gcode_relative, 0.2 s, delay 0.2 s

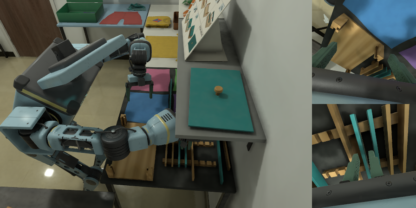R 668 -109 63, -1 0 -100, -100 -4 1, 21. L 415 97 165, 0 -34 -94, 88 44 -15, 110. Base. Camera 631 -701 910, -12 71 -70, 99 14 -3

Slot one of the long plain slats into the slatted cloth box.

T1 G91 G1 X13.8 Y3.5 Z-1.2
